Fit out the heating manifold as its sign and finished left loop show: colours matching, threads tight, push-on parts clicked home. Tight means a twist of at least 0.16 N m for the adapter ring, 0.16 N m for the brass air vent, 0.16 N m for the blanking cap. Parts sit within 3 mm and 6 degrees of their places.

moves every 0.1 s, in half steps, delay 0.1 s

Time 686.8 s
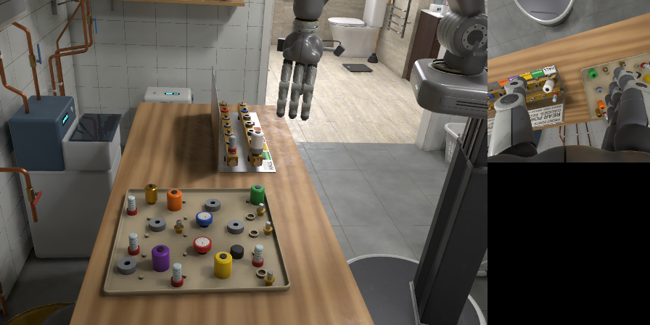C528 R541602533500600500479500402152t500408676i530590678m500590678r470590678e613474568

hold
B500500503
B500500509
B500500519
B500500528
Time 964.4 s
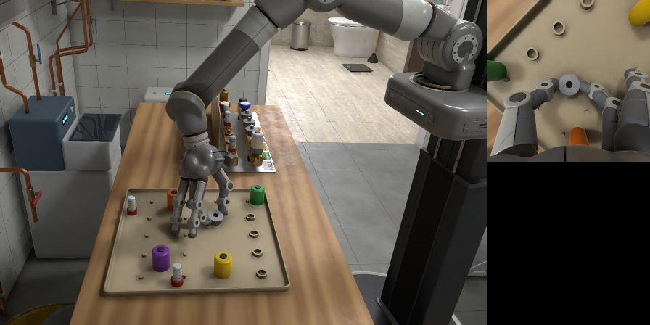C528 R491662483527594478437499422035t500471676i530606671m500528678r470605671e543529513

Rt500501500m500498500
Rt500499500m500501500
Rt500498500m500502500
Rt500496500m500503500
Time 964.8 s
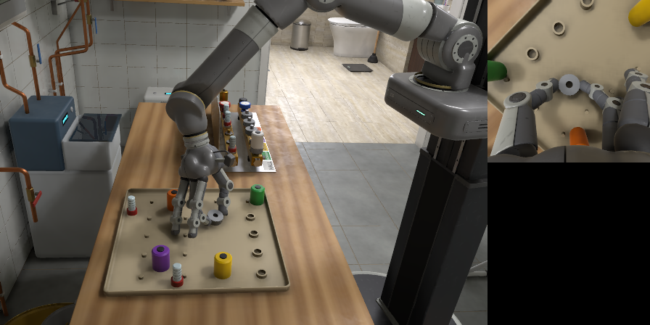C528 R491662483527594478437499422037t500470676i530606671m500530679r470605671e543529513

Rt500495500m500504500
Rt500489500i500509494m500509500r500509494
Ri500514490r500513491
R500498500t500494499i500514490m500505499r500513491
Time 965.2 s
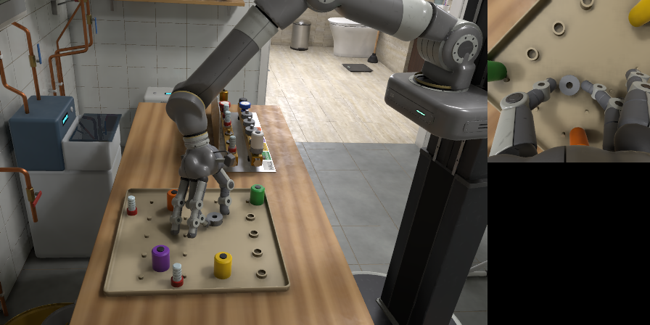C528 R491662483527594478437499422051t500462677i530610668m500536679r470610668e543529513

Ri500510492r500509493
Ri500506495r500507495
Rr500505496
Ri500503497
Rr500501499
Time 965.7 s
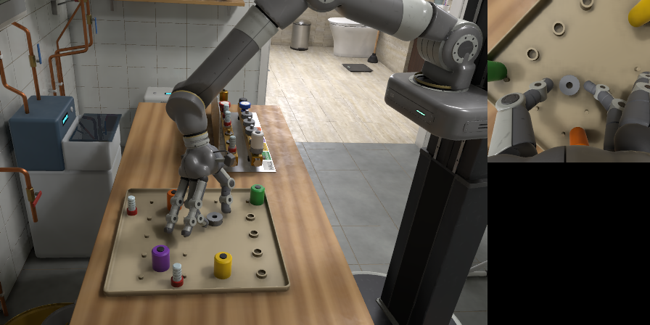C528 R491662483527594478437499422058t500459676i530623659m500539678r470623658e543529513

Ri500502498
Ri500504496
R500498500i500504496
R500494500
R500488500i500504496
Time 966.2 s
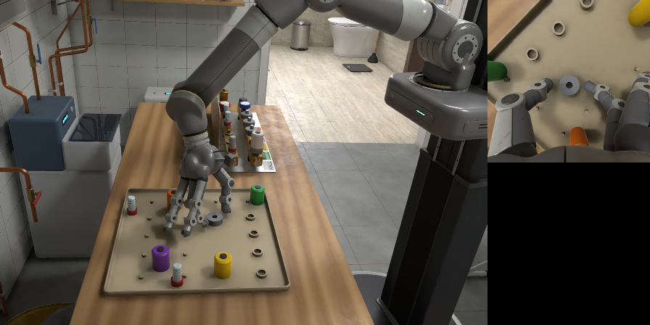C528 R491662483527594478437499422058t500459676i530622659m500539678r470624657e543529513

R500480500i500503497
R500470500
R500458500
R500450500
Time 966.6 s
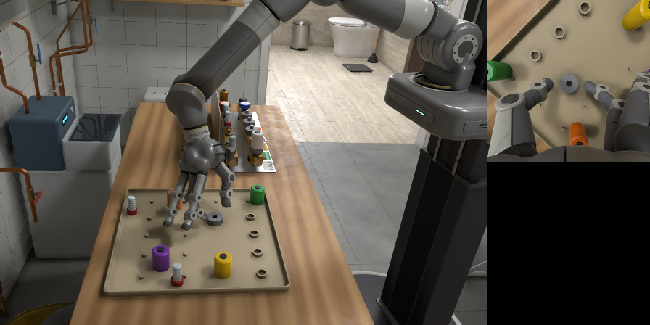C528 R491656483527594478437499422058t500459676i530621660m500539678r470624657e544526513

R500452500i500503497
R500464500
R502480499
R500494500i500503497
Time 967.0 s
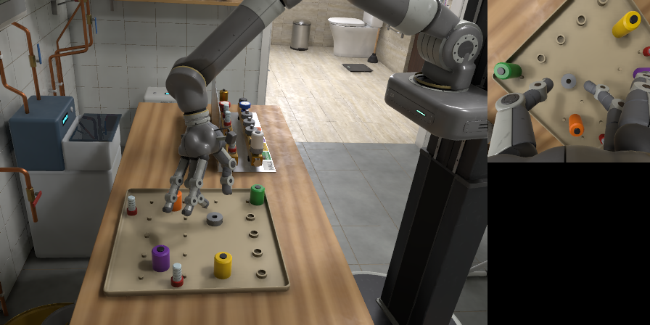C528 R491647483526594477437499422058t500459676i530620661m500539678r470624657e547519513

hold
hold
R502500499502516501500t500498500i500503497m500502500
R504500499504532505500
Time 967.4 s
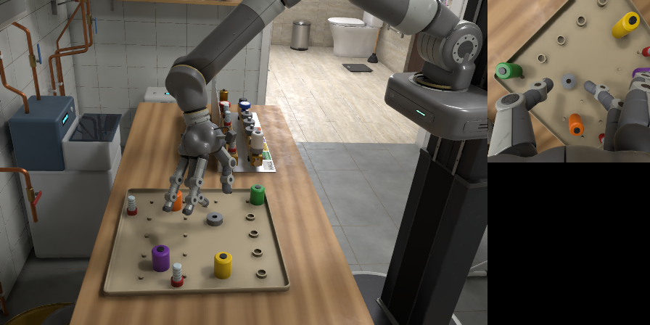C528 R491647483526594477436500423058t500458676i530619662m500540678r470624657e547519514

R506500498504536505500i500503497m500501500
R506500498506536505500i500507494e518474484
R504502499506538505500
R503502497506538505500i500508493
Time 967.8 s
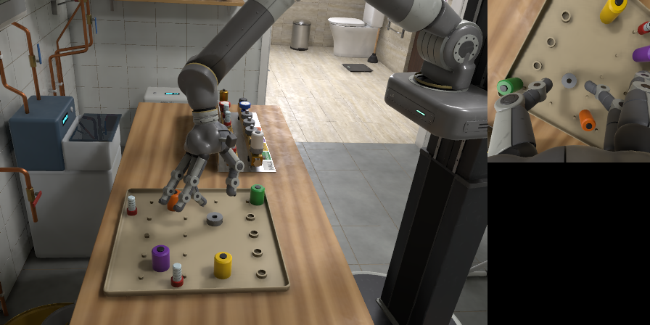C528 R492647483516595475417499444061t500457676i530620661m500541678r470624657e550513512

R504502501505536503500i500503497
R504502499505536503500
R504502499507536502500
R503502497507536502500
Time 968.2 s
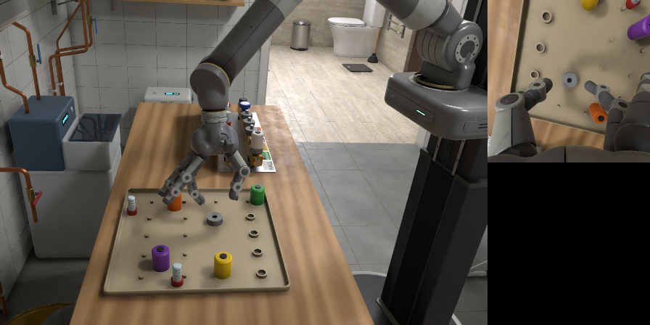C528 R493648482507597476405499470061t500457676i530624657m500541678r470624657e554509508

R503500497507536502500
R503502497507536502500
R504504499509536502500
R501502498508536500500
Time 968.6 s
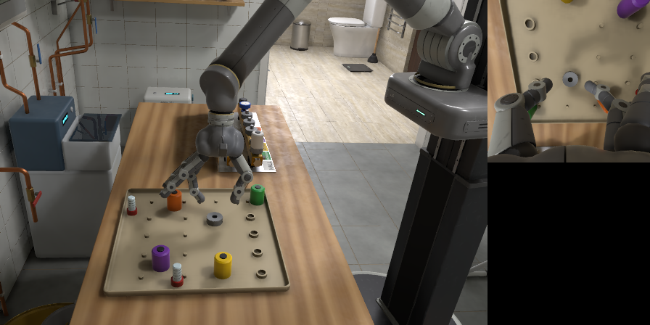C528 R493648482499598480400499498061t500457676i530625657m500541678r470624657e558506502

R501502498506536500500
R502504499506536500500e520504456
R502504499508536498500
R501502498508536498500
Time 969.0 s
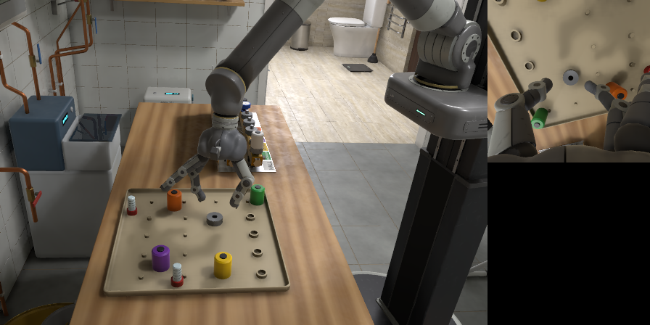C528 R493649482495599486403499526061t500457676i530625657m500541678r470624657e562507494

R499502498506536498500
R500502500506536498500
R500504500508536498500
R499504498507536496500
